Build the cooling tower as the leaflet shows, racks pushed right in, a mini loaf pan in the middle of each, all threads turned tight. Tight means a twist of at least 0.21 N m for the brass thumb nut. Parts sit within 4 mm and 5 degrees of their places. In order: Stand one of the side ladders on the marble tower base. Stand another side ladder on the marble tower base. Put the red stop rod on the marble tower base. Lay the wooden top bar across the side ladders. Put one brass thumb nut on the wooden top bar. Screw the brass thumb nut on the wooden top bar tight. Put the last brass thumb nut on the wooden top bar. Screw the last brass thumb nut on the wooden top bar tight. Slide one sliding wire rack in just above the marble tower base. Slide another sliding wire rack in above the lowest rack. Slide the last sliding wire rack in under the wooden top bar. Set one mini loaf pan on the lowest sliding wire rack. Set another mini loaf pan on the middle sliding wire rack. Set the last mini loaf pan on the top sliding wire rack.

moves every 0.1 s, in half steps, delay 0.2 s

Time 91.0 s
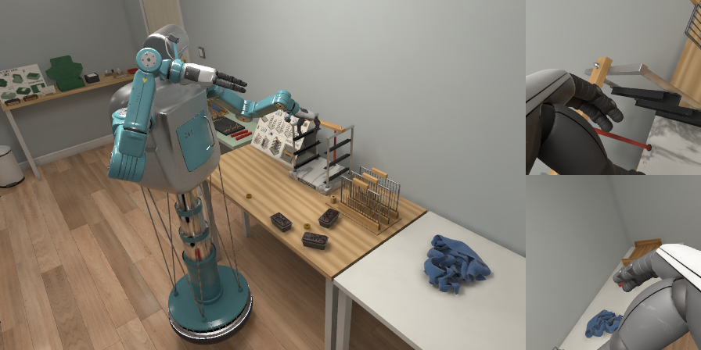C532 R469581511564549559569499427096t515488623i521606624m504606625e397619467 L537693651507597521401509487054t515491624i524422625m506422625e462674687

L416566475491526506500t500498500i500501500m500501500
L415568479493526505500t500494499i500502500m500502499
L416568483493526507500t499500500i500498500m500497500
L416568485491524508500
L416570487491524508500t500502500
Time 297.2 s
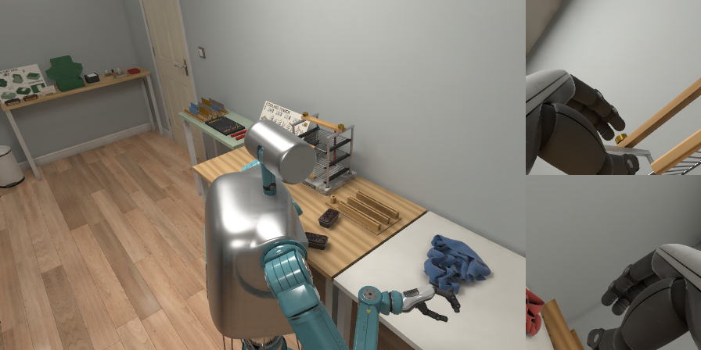C532 R615731424579553469560423522028t515525625i521569626m505568625e536722365 L518710654569518570491598484028t515475624i521432625m504432625e507733555

B513525559
B514528565
B515531569
B515532573
B516533577
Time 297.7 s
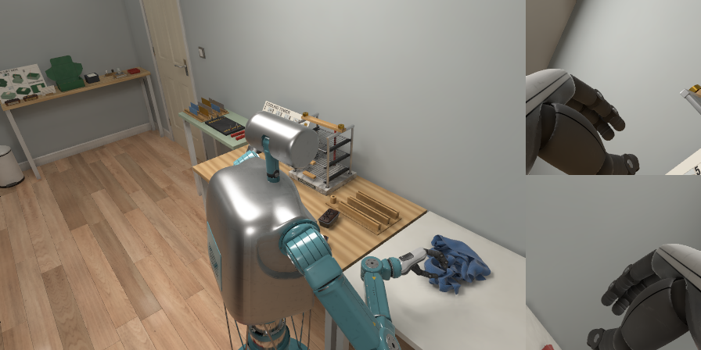C532 R624731468584553485554423534028t515525625i521569626m505568625e558722393 L481710672554518582494598483028t515475624i521432625m504432625e491733573

B516534579
B517535580
B517535580
B516535579
B516534576
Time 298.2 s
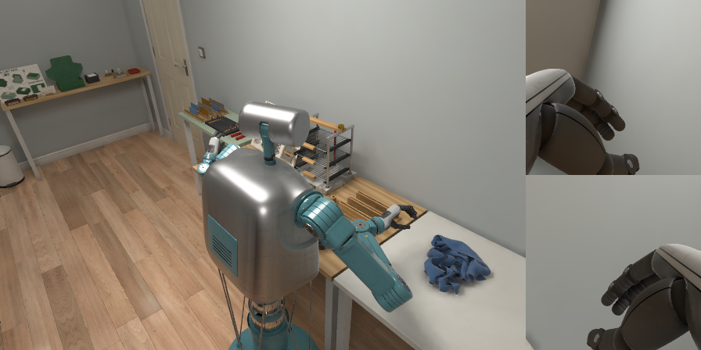C532 R620731531584553510542423548028t515525625i521569626m505568625e579722441 L423710684527518594499598481028t515475624i521432625m504432625e462733593

B515532573
B515529569
B514527563
B512525556
B511522550
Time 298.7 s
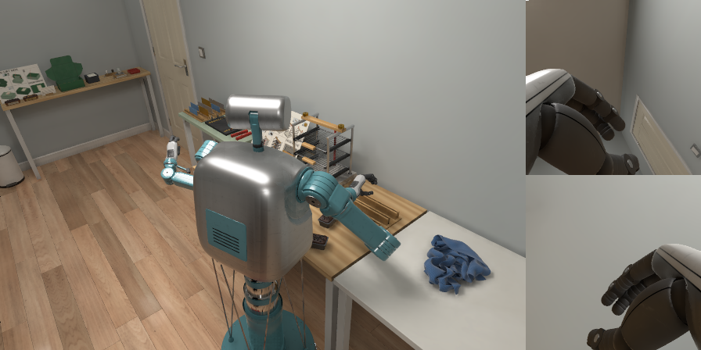C532 R598731589578553534527423559028t515525625i521569626m505568625e584723490 L366710680499518598505598482028t515475624i521432625m504432625e429733603

B509518542
B507514534
B506510525
B504506516
hold
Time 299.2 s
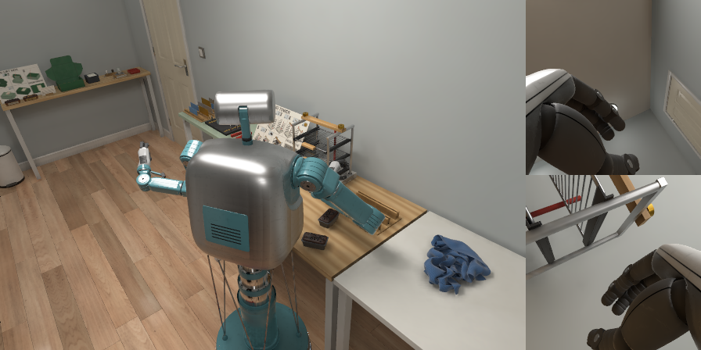C532 R576731621570553547516423562028t515525625i521569626m505568625e581723521 L332710669482518597508598483028t515475624i521432625m504432625e408733604

hold
hold
hold
hold
hold
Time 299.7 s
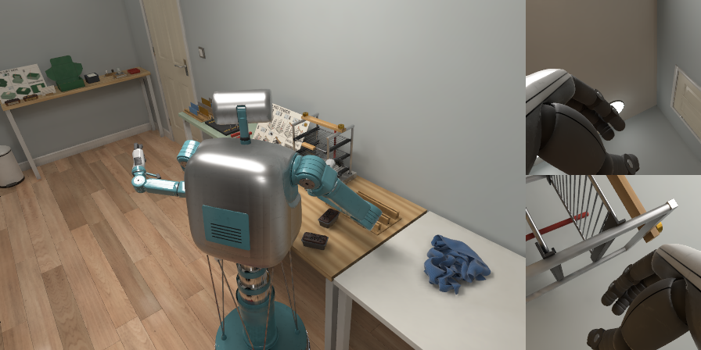C532 R573731625569553549514423563028t515525625i521569626m505568625e580722526 L327710666479518596508598483028t515475624i521432625m504432625e405733604

hold
R501502494488506510500t500497500i500503500m500503500
R499504486474512523500t500498500i500502500m500502500
R502506477465516531500t500493500i500507500m500507500
R507508472461514533500t500498500i500501500m500501500
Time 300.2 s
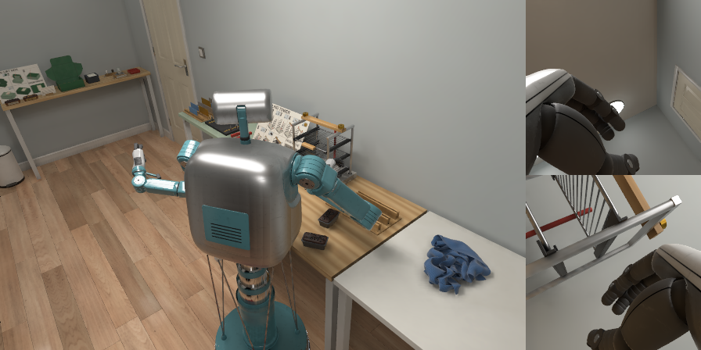C532 R573732624567559544520428567030t515524625i521570626m505570625e580723526 L327710666479518596508598483028t515475624i521432625m504432625e405733604

R512510467460512538500t500494500i500506500m500506500e509488517
R516510465462512539500t500499500i500501500m500501500e514484512
R521512460462508539500t500493500i500506500m500507500
R522514455465506543500t500499500i500501500m500501500
R523516449468504547500t500494500i500506500m500506500
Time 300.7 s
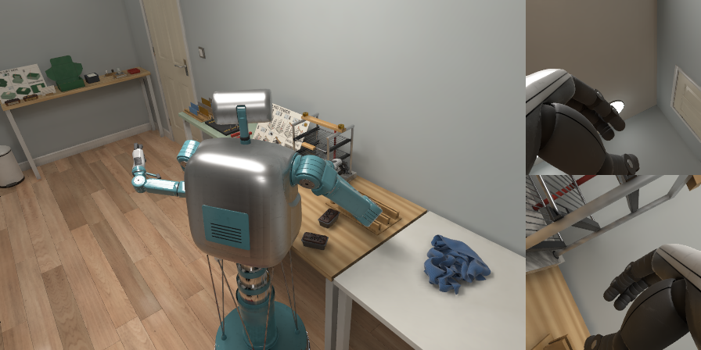C532 R575735614546588512546465581042t515519625i521575626m504575626e581721530 L327710666479518596508598483028t515475624i521432625m504432625e405733604

R524518443472502548500t500499500i500501500m500501500
R523518435476500549500t500493500i500506500m500506500
R518520430481498552500t500498500i500501500m500501500
R513520426487496553500t500493500i500506500m500506500
R508520423492496554500t500490500i500510500m500510500
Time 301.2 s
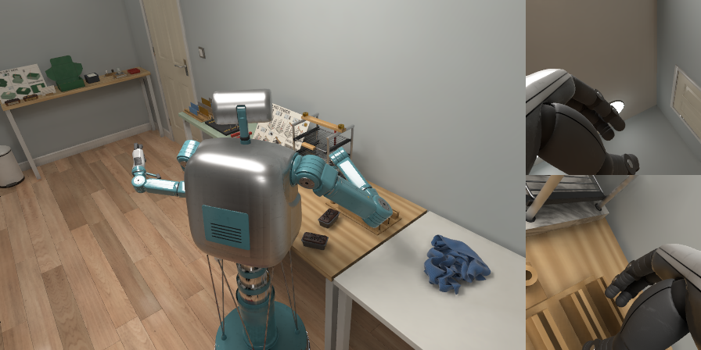C532 R580740598505599487553509584054t515512625i521581626m504582626e587715521 L327710666479518596508598483028t515475624i521432625m504432625e405732604

R502520420498498555500t500485500i500515500m500515500
R495520420504498556500
R489520419508498555500e451512407
R483522418512500553500
R474524415516502552500
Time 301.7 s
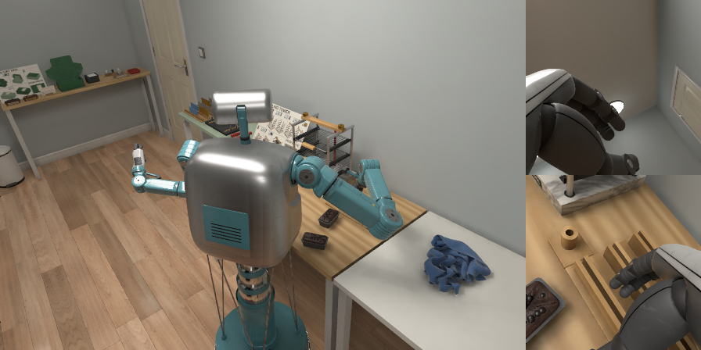C532 R578745577457589484538534586084t515497625i521596626m504596626e587707495 L327710666479518596508598483028t515475624i521432625m504432625e405732604

R468524414518502552500
R463524417521504549500
R455526421523506549500
R447528422527508546500
R442530427532510543500
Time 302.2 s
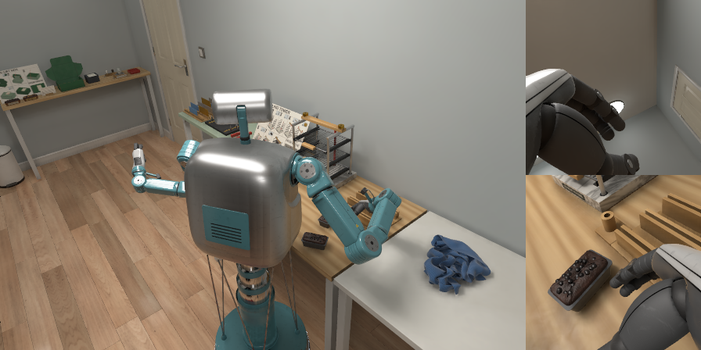C532 R569750556421561499524533591086t515496625i521597626m504597626e565716475 L327710666479518596508598483028t515475624i521432625m504432625e405733604

R437534434537514536500
R435536445540518527500
R443534464535522514500
R458530481529520503500
R478518492516512499500e462502501
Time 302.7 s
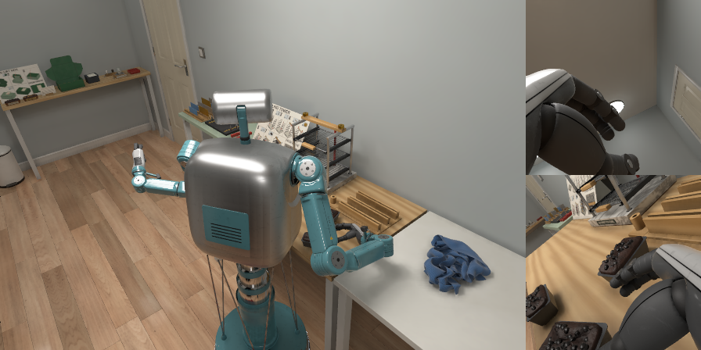C532 R552758540408529526530510595086t515496625i521597626m504597626e536721468 L327710666479518596508598483028t515475624i521432625m504432625e405733604

R494506499
R500502500500500500500
hold
hold
R489510506e503496495
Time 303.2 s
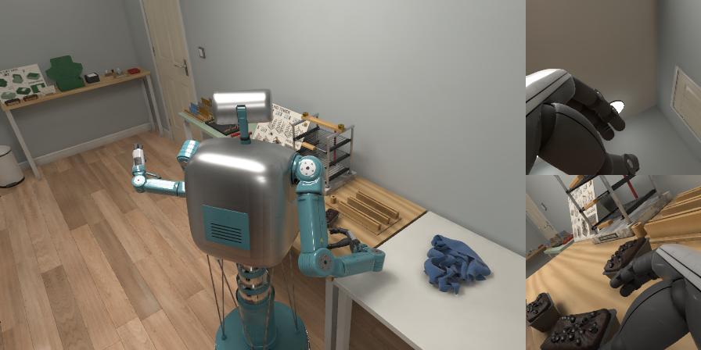C532 R548761539410526536537500593086t515496625i521597626m504597626e526722468 L327710666479518596508598483028t515475624i521432625m504432625e405733604

R479524510e506492491
R473530509e506490491
R473530509e507492493
R476524511
R477516510
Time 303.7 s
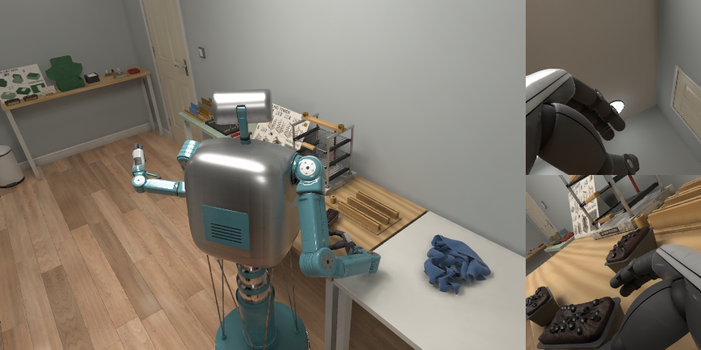C532 R544765540410526536537500593086t515496625i521597626m504597626e527721467 L327710666479518596508598483028t515475624i521432625m504432625e405733604

hold
R494502501
hold
Rt500504500i500497500m500496500
hold
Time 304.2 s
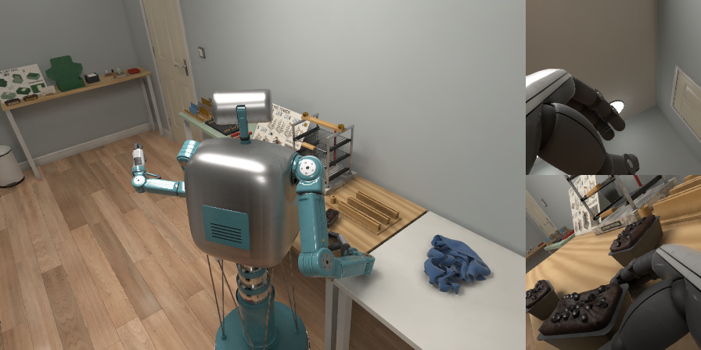C532 R540768542410526536537500593086t515496625i521597626m504597626e526721467 L327710666479518596508598483028t515475624i521432625m504432625e405733604

Rm500496500
Rt500503500i500497500m500496500
Rt500503500m500495500
Rt500503500i500497500m500495500
Rt500503500i500497500m500495500
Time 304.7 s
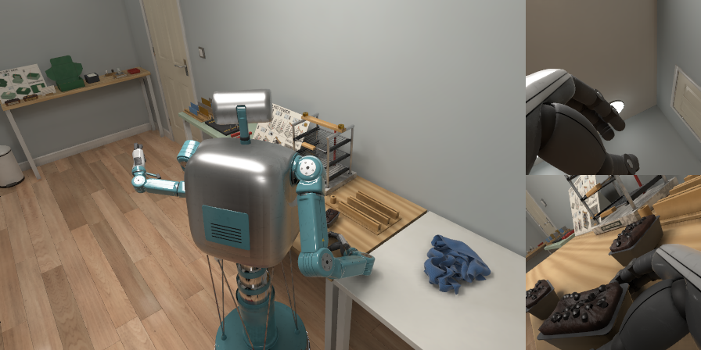C532 R540768542410526536537500593076t515501625i521593626m504592626e526721467 L327710666479518596508598483028t515475624i521432625m504432625e405733604

Rt500503500m500495500
Ri500497500m500495500
Rt500503500m500495500
Ri500497500m500495500
Rt500503500m500495500
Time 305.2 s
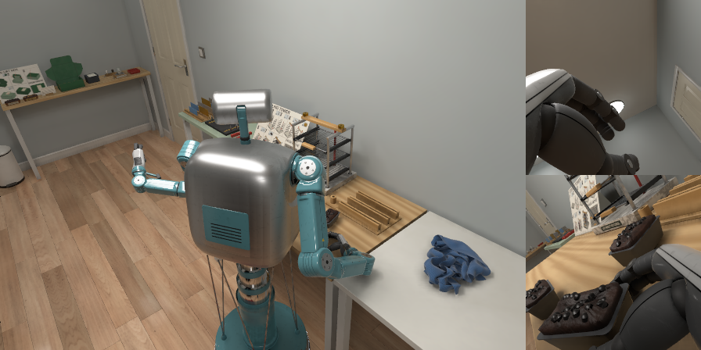C532 R540768542410526536537500593066t515505625i521589626m505584626e526721467 L327710666479518596508598483028t515475624i521432625m504432625e405733604

Rt500503500i500497500m500495500
Ri500497500m500494500
Rt500503500i500497500m500494500
Rt500503500i500497500m500494500
Rt500504500i500496500m500494500
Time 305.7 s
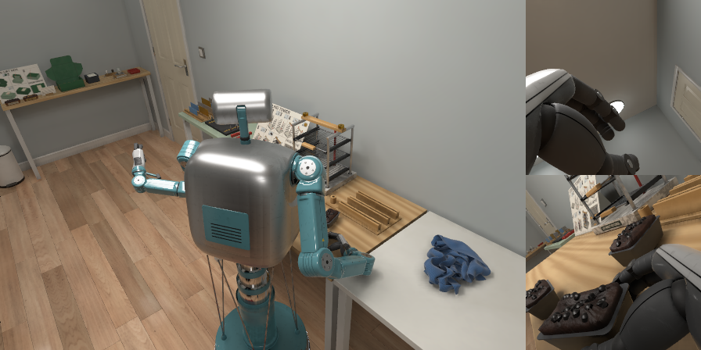C532 R540768542410526536537500593056t515509625i521585626m505576626e526721467 L327710666479518596508598483028t515475624i521432625m504432625e405733604

Rt500504500m500500499
Rt500499499i500496499
Ri500495499
Rt500498500i500495500
Ri500495500
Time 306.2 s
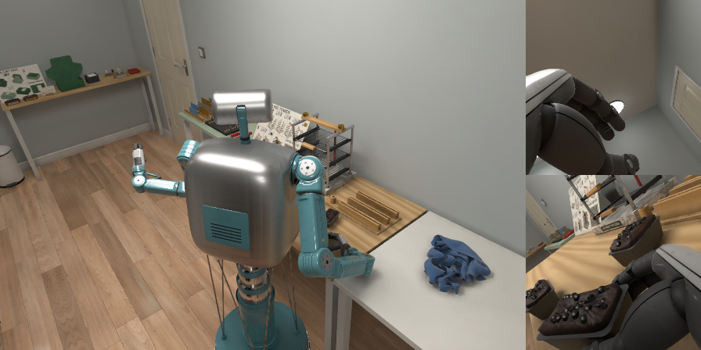C532 R540768542410526536537500593051t515511625i521580626m505574625e526721467 L327710666479518596508598483028t515475624i521432625m504432625e405733604

Ri500496500
Rt500508500m500499500
Rt501520498i500491498m500495499
Rt502530495i499484497m500492498
R500488500t503531493i499481495m500491497
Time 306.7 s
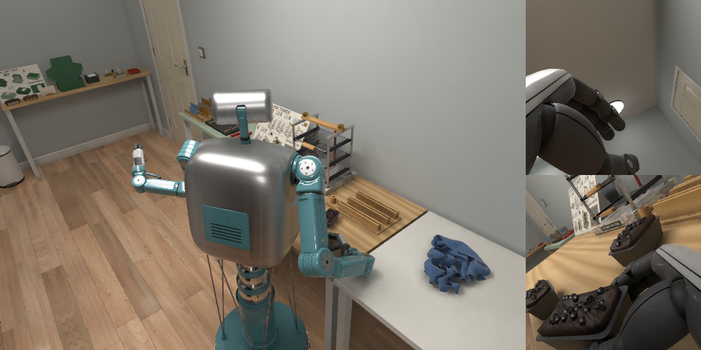C532 R540768542410526536537500593049t515510625i521574625m505574625e526721467 L327710666479518596508598483028t515475624i521432625m504432625e405733604

R500466500t503531493i499478494m500489497
R500450500m500488497
R500446500
R500458500m500489497
hold
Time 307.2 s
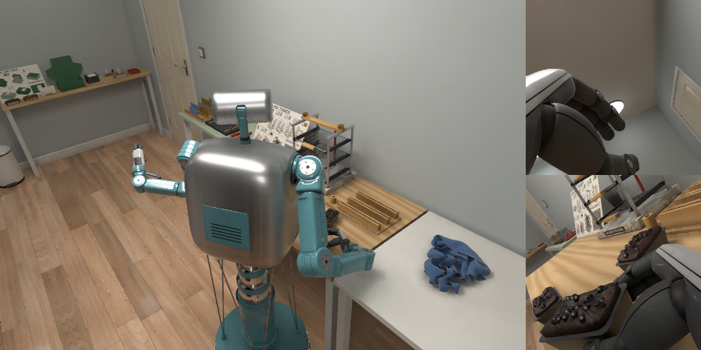C532 R540763542410526536537500593044t514514624i520574625m504572625e525719465 L327710666479518596508598483028t515475624i521432625m504432625e405733604

R500494500
hold
hold
R516492523502504502500
R533484549505508503500
R545480571505512503500
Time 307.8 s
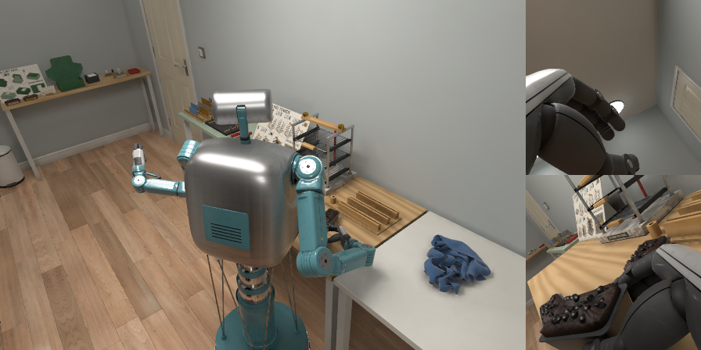C532 R540757542410526536537500593044t514514625i520574625m504572625e525717463 L327710666479518596508598483028t515475624i521432625m504432625e405733604

R548480585502516502500
R548480595502518502500
R548484597502518502500
R548488597502518502500
R548490597500518500500
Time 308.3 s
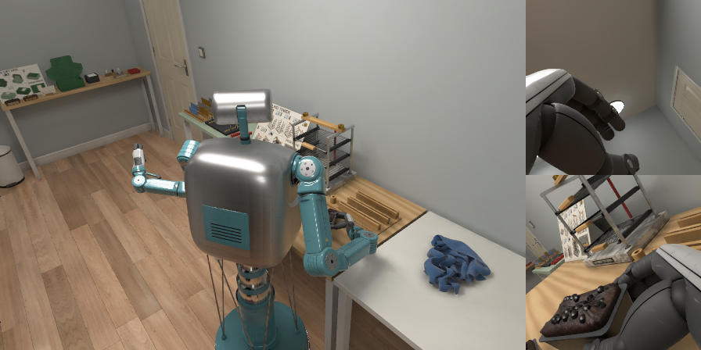C532 R550753558414523545546498589044t514514624i520574625m504572625e532725471 L327710666479518596508598483028t515475624i521432625m504432625e405733604

R550492597500516500500
R550494597500516502500
R552496596500516502500
R552496596500516502500
R554496596500514500500
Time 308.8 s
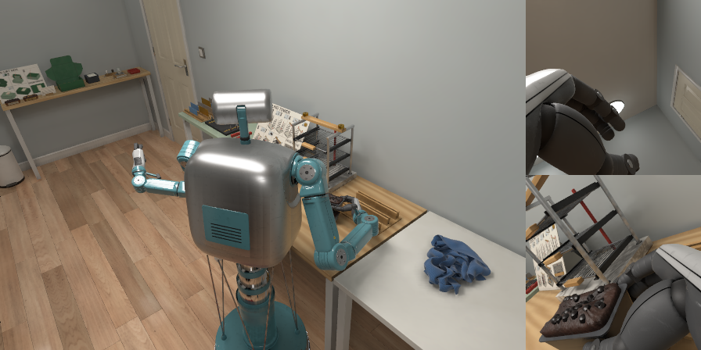C532 R564750585421522557558498581044t514514625i520574625m504572625e542733486 L327710666479518596508598483028t515475624i521432625m504432625e405733604

R556498595500514500500
R558500595500512502500
R558500593500512502500
R558500593500512502500
R555502590500512502500
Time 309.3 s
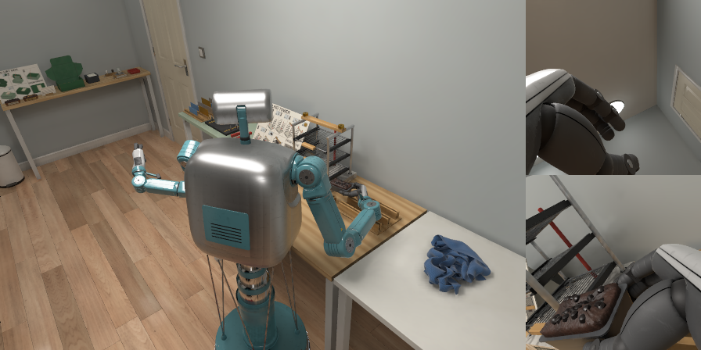C532 R580749613429520567568499573044t514514625i520574625m504572625e553738507 L327710666479518596508598483028t515475624i521432625m504432625e405733604

R547502577500510502500
R535502559500508502500
R518502531
hold
R500500500500502500500
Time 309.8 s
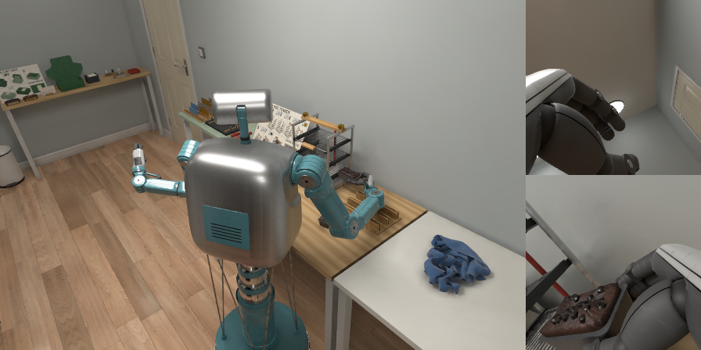C532 R593749634434517573574500567044t514514625i520574625m504572625e561736528 L327710666479518596508598483028t515475624i521432625m504432625e405733604

R500500500t502531492
R498500502
R492498512498500498500
R482496526495500495500
R472498538
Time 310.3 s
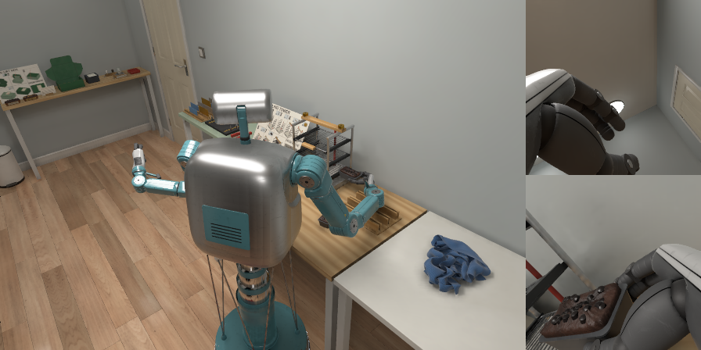C532 R594749636435517574575500566044t514514624i520574625m504572625e560736530 L327710666479518596508598483028t515475624i521432625m504432625e405733604

R464500545e493500520
R456500549e490500524
R454500551e485500531
R453500553e480498536
R453500555e481498538
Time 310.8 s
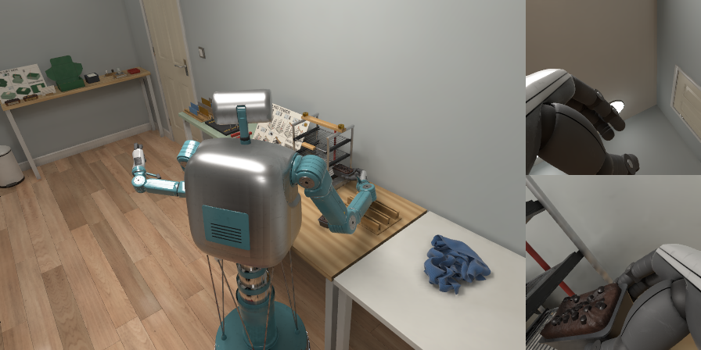C532 R586749646436521574575499566044t513513624i520574625m504572625e559735534 L327710666479518596508598483028t515475624i521432625m504432625e405733604

R453500555t504531493e479496540
R453498555e486494537
R453498553e500488533
R456500551e506486531
R465502541e499488529
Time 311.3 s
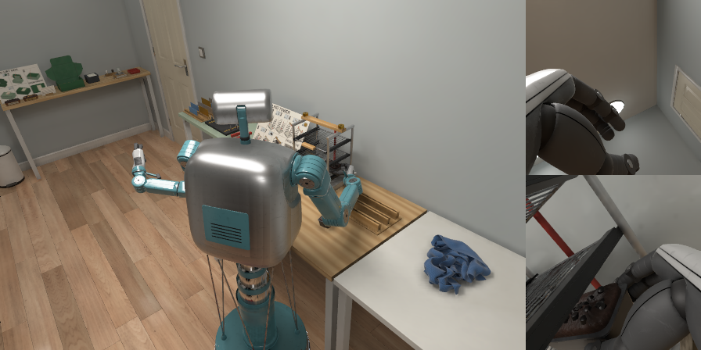C532 R575750659435520574575499566044t513513624i520574625m504572625e555734545 L327710666479518596508598483028t515475624i521432625m504432625e405733604

R473502531e491492526
R480504524
R485506517
R492512510
R498516502
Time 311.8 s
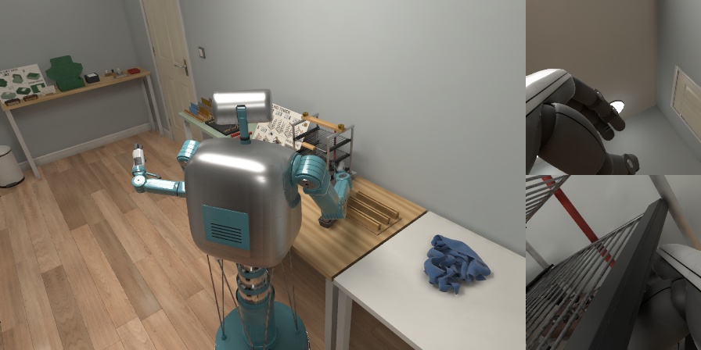C532 R565750670436520574575499566044t513513624i520574625m504572625e553732552 L327710666479518596508598483028t515475624i521432625m504432625e405733604

R500512500
hold
hold
R500498500
R500496498
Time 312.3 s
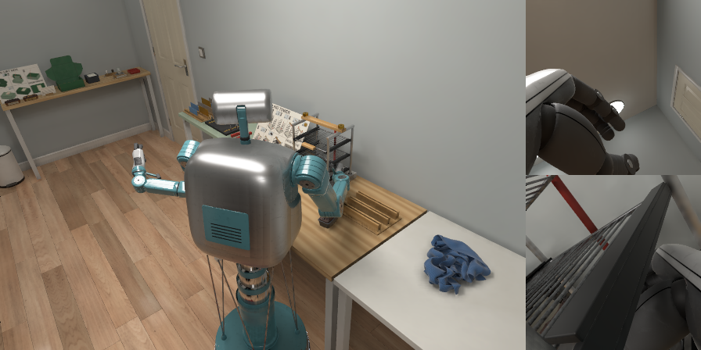C532 R564753672435520574575499566044t514513624i520574625m504571625e551731555 L327710666479518596508598483028t515475624i521432625m504432625e405733604

R503496495
R505496493
R505500495
R502504498
hold
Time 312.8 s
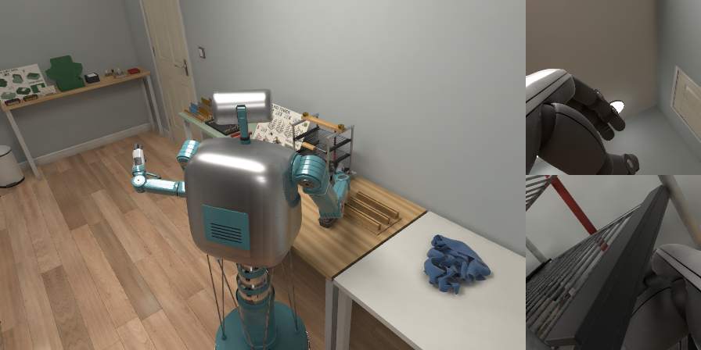C532 R564752671436521574575499566044t514513624i520574625m504571625e552732554 L327710666479518596508598483028t515475624i521432625m504432625e405733604

hold
R500498500
R500496500
R504496497
R505496493
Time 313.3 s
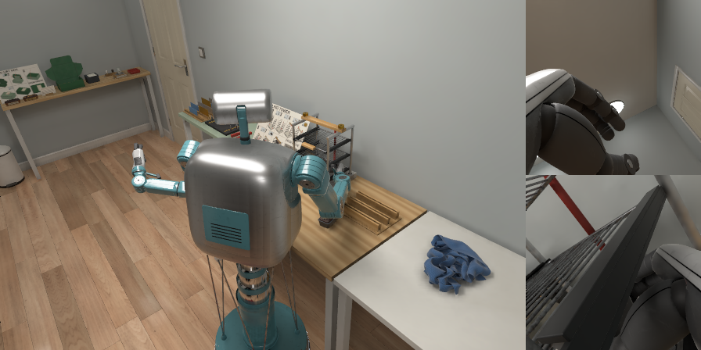C532 R564753671435521574575499566044t514513624i520574625m504571625e552732554 L327710666479518596508598483028t515475624i521432625m504432625e405733604

R505500493
R502504498
hold
hold
hold
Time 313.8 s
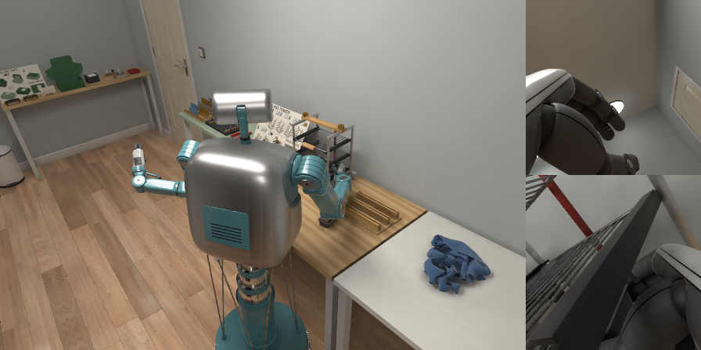C532 R565753670436520574575499566044t514513624i520574625m504571625e552732553 L327710666479518596508598483028t515475624i521432625m504432625e405733604

R500502500t502516498i500489498m500495499
Rt499500500i500499500m500499500
Rt500499500i500501500m500501500
R498502500498500500500t500499500i500502500m500502500
Rt500499500i500502500m500502500
Rt500498500i500502500m500503500
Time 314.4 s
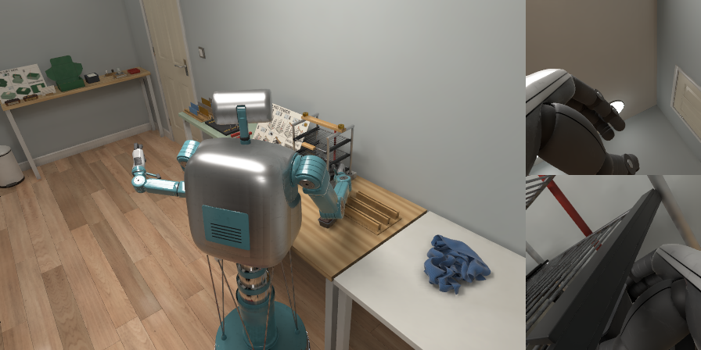C532 R565753670436520574575499566047t514511624i520575625m504572625e552732553 L327710666479518596508598483028t515475624i521432625m504432625e405733604

Rt500494500i500508500m500512500
Rt501491500i500513500m500516500
Rt501492500i501513500m500515500
hold
hold
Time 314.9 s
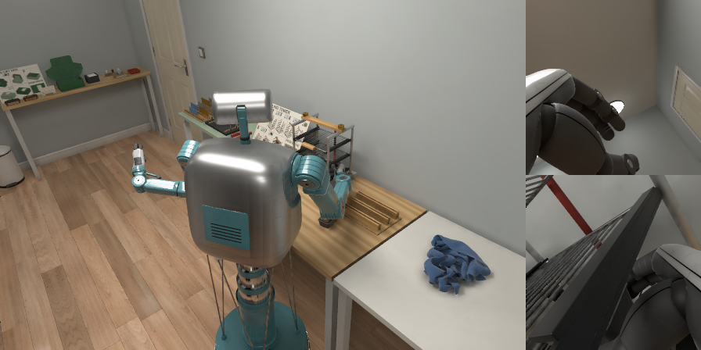C532 R565753670436521573575500566063t514506624i520584625m504584625e553732553 L327710666479518596508598483028t515475624i521432625m504432625e405733604

hold
Ri500501500
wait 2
Rt500506500i500495500m500495500
hold
Rt500506500i500495500m500495500
Rt500505500i500495500m500495500
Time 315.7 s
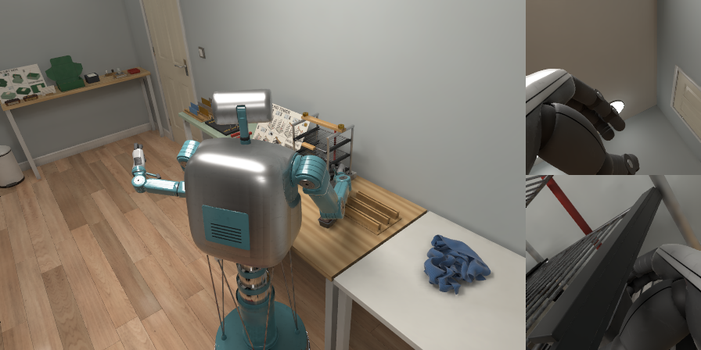C532 R565753670436521573575500566071t515503624i521590625m504590625e553732553 L327710666479518596508598483028t515475624i521432625m504432625e405733604

Rt500505500i500495500m500495500
Rt500505500i500495500m500495500
Rt500505500i500495500m500495500
Rt500504500i500495500m500495500
Rt500499500i500495500m500495500
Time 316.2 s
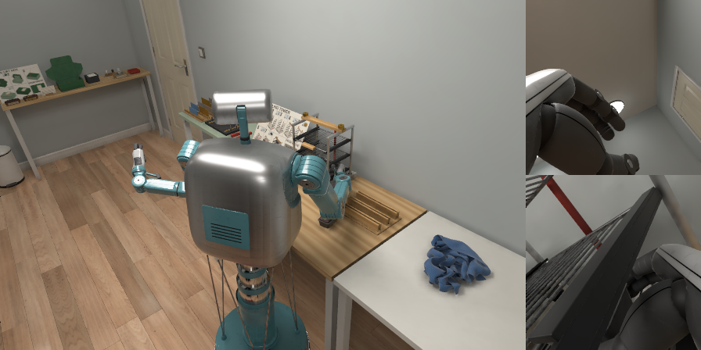C532 R565753670436521573575500566056t515511624i521582625m504582625e553732553 L327710666479518596508598483028t515475624i521432625m504432625e405733604

Ri500495500m500495500
Ri500495500m500495500
Ri500501500m500495500
Ri500502500m500495500
Rm500495500
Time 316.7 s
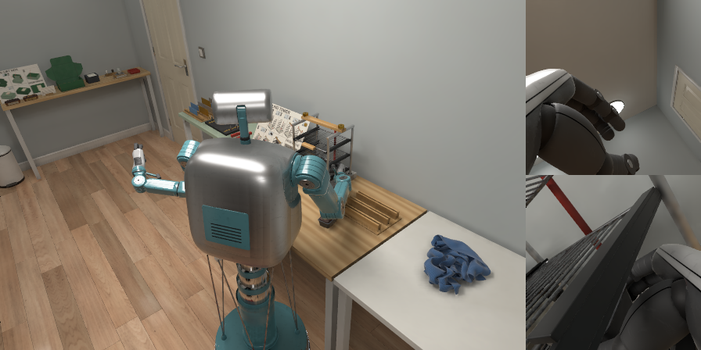C532 R565753670436521574575500566049t515510624i521576625m504574625e553732553 L327710666479518596508598483028t515475624i521432625m504432625e405733604

Rt500506500i500496500m500499500
Rt501519498i500488498m500496498
Rt502530495i499482496m501493497
Rt502531493i499481495m501490496
R500498500t502532493i499480495m500488497
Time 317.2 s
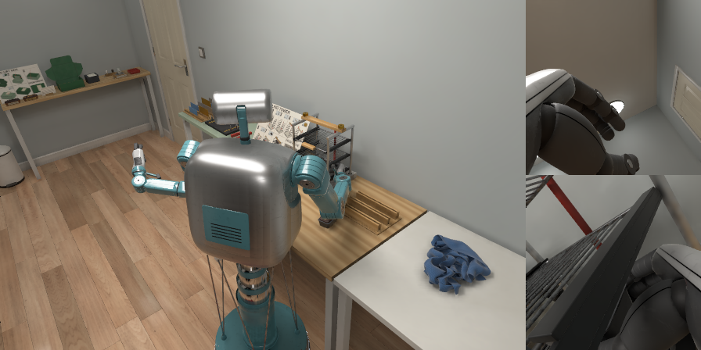C532 R565753670435521573575500566045t515513624i521574625m504572625e553732553 L327710666479518596508598483028t515475624i521432625m504432625e405733604

R500494500
R497492505t503531493
R492494512
R490498512
R493504507
R498506500
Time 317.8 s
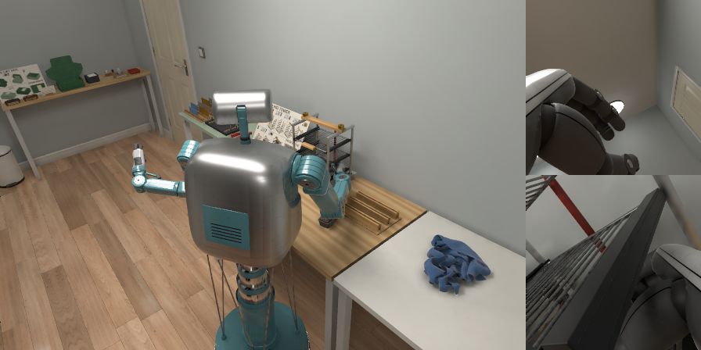C532 R564752671436521574575500566044t514514624i520574625m503571625e553732553 L327710666479518596508598483028t515475624i521432625m504432625e405733604

hold
hold
R500500500
hold
Rt501516498i500490498m501494498
Rt500501500i500499500m500499500
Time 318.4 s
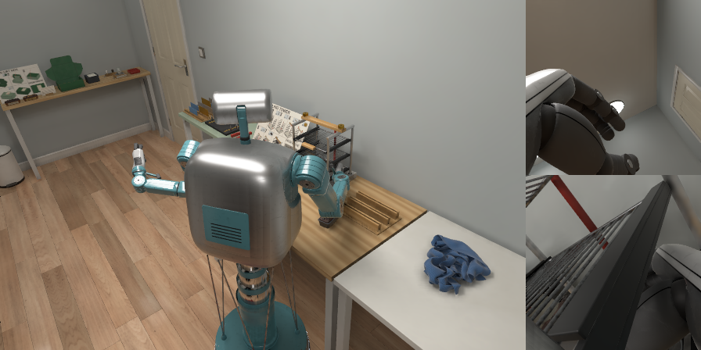C532 R563753672436521574575500566044t514513624i520574625m503571625e552731554 L327710666479518596508598483028t515475624i521432625m504432625e405733604

Rt500499500i500501500m500501500
Rt500499500i500502500m500502500
Rt500499500i500502500m500503500
Rt500498500i500503500m500503500
Rt501494500i500508500m500511500
Rt501490500i500513500m500516500
Ri500513500m500515500
Rt500495500
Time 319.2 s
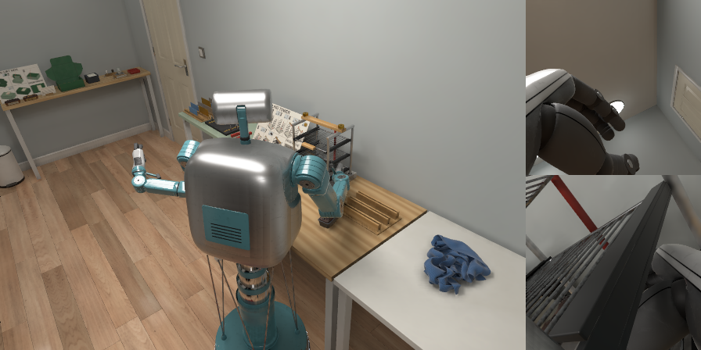C532 R563753672436521574575500566054t514509624i520579625m503577626e552731554 L327710666479518596508598483028t515475624i521432625m504432625e405733604

Rt500499500
hold
Rm501501500
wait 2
Ri501500500
R502500498
R514498485
R528494466
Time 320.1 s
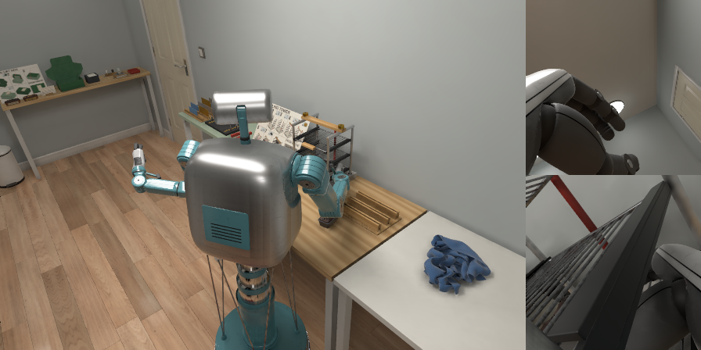C532 R563753672436521574575500566076t515501625i521592625m504592626e552731554 L327710666479518596508598483028t515475624i521432625m504432625e405733604

R544494449
R554496437
R560498430
R560498426
R548494420
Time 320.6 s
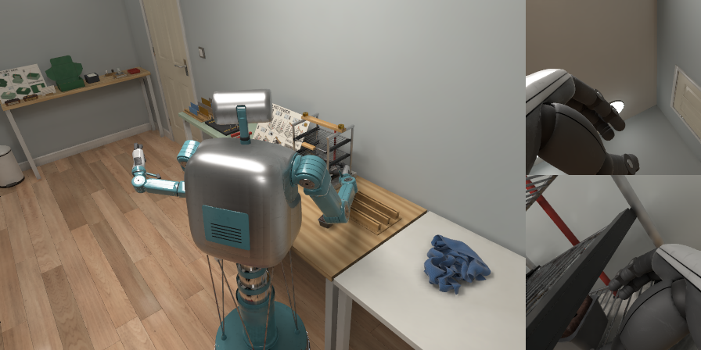C532 R570752664436521574575500566076t515501625i521592625m504592626e557734545 L327710666479518596508598483028t515475624i521432625m504432625e405733604

R529490413498502502500m499500500
R492480412498502500500e515504396
R458472412e509498384
R441468413500502498500e500494386
R439466413e485492393
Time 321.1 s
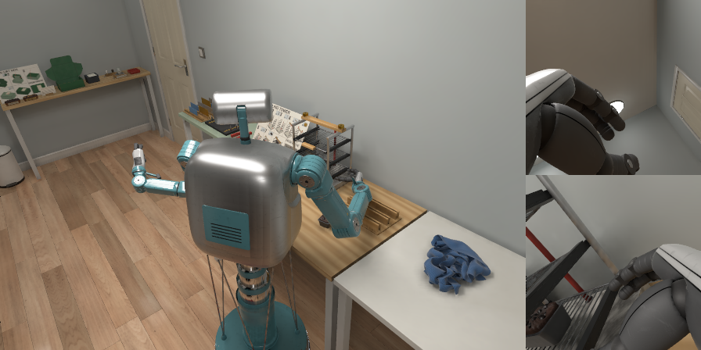C532 R581749640437522574576501565076t515501625i521592625m504592626e562735524 L327710666479518596508598483028t515475624i521432625m504432625e405733604

R441464411500502500500e466492401
R445464410500504500500
R449464410
R453466411502504500500
R460472426
